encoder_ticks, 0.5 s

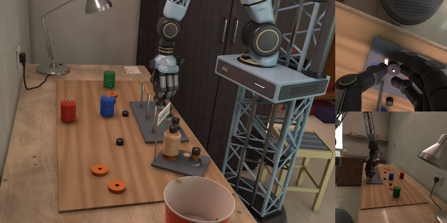R joints 25 23 2 143 -2 14 -113, 420 -149 78, 1 0 -100, -5 100 0, 20, tips 0 -18 174, 30 10 175, 0 26 179, -30 11 175. Torso joints 526. Camera 1171 1010 623, -52 -75 -41, -85 52 11
2327,2306,2071,3675,2021,2206,761,20,0,-18,174,30,10,175,0,26,179,-30,11,175,526

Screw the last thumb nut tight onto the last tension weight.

2200,2306,1933,3678,2226,2211,1085,5,0,-1,167,30,8,175,0,6,173,-30,9,175,526
